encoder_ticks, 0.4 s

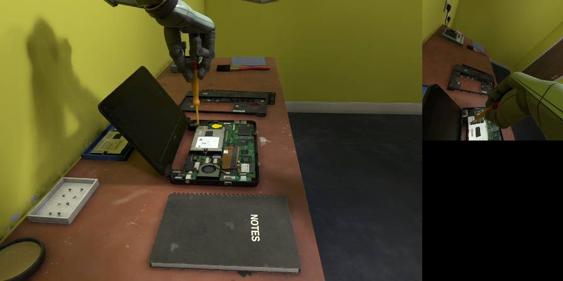R joints -74 35 61 -41 -107 98, 373 514 163, 5 -7 -100, 83 -55 8, 4, tips 20 44 148, 30 66 150, 8 69 150, -14 52 67. Torso joints 736. Camera -289 379 359, 86 13 -49, 13 -99 -4
1208,2441,2744,1584,831,3164,4,20,44,148,30,66,150,8,69,150,-14,52,67,736

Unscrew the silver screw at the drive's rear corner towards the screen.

1208,2442,2734,1586,837,3169,0,22,55,145,29,59,148,8,62,147,-14,51,68,736
